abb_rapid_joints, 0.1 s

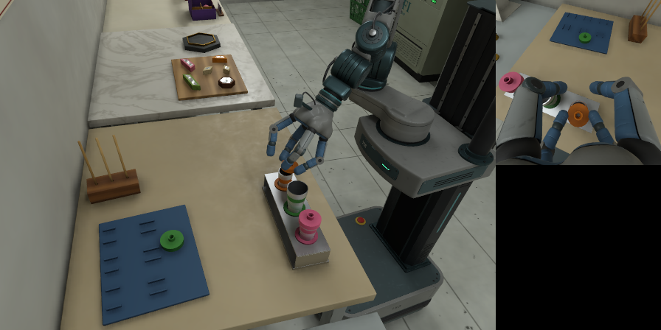R joints 75 -121 5 129 20 9 156, 485 70 146, 64 17 -75, -33 -82 -46, 62, tips 0 -40 157, 40 0 157, 0 41 157, -41 0 158. Torso joints 581. Base. Camera 816 672 735, -27 -70 -67, -94 34 2
MoveAbsJ [75.3,-121.3,4.5,129.3,20.4,8.8,156.2], vmax, fine, tool0;
g_MoveTo 61.5;
Set_thumb [0.0,-40.0,157.4];
Set_index [40.1,0.0,157.3];
Set_middle [0.0,40.5,157.3];
Set_ring [-40.6,0.0,157.8];
Set_torso [581.2];
Set_base [0.0,0.0,0.0];

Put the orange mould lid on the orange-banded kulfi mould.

MoveAbsJ [74.8,-120.3,6.5,129.1,20.2,6.1,156.5], vmax, fine, tool0;
g_MoveTo 58.0;
Set_thumb [0.0,-40.2,157.4];
Set_index [39.8,0.0,157.0];
Set_middle [0.0,37.3,156.5];
Set_ring [-36.9,0.0,156.4];
Set_base [0.1,0.0,0.0];
